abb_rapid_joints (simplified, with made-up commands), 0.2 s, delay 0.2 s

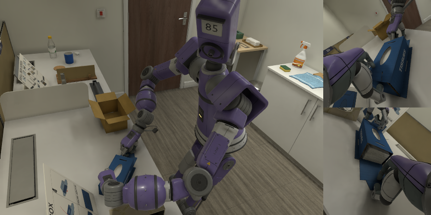R joints 56 46 -89 114 5 -49 64, 379 -66 831, 9 5 -99, 86 50 10, 4, tips 18 34 105, 18 61 107, 6 44 74, -10 40 66. L joints 53 33 -39 64 99 -70 -81, 501 144 888, 3 -27 -96, -12 95 -28, 33, tips 16 -14 109, 15 -80 110, 6 -43 74, -10 -40 66. Torso joints 513. Base. Camera 539 805 1769, -28 -77 -57, -95 29 8
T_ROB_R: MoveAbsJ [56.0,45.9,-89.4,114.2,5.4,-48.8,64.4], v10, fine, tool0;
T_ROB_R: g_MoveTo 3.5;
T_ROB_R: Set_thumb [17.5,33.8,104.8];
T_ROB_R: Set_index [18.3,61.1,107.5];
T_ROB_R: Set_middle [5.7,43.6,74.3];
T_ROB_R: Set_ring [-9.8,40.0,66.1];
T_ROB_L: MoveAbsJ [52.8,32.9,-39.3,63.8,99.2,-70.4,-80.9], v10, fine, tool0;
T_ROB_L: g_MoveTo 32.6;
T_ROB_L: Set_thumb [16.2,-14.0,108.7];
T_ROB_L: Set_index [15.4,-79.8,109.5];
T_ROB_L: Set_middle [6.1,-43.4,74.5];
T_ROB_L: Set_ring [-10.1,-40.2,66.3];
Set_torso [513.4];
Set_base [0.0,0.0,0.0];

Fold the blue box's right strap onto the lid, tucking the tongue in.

T_ROB_R: MoveAbsJ [56.8,46.6,-89.4,115.2,7.3,-49.1,63.6], v30, fine, tool0;
T_ROB_R: g_MoveTo 3.2;
T_ROB_R: Set_thumb [18.5,33.8,105.8];
T_ROB_R: Set_index [18.1,61.2,107.5];
T_ROB_R: Set_middle [5.6,43.6,74.2];
T_ROB_R: Set_ring [-9.8,40.1,65.5];
T_ROB_L: MoveAbsJ [52.7,32.7,-39.8,63.7,98.5,-70.0,-80.6], v30, fine, tool0;
T_ROB_L: g_MoveTo 18.1;
T_ROB_L: Set_thumb [17.3,-17.0,108.6];
T_ROB_L: Set_index [15.4,-74.9,110.3];
T_ROB_L: Set_middle [6.1,-43.4,74.6];
T_ROB_L: Set_ring [-10.1,-40.7,65.8];
Set_base [-0.1,-0.2,0.0];
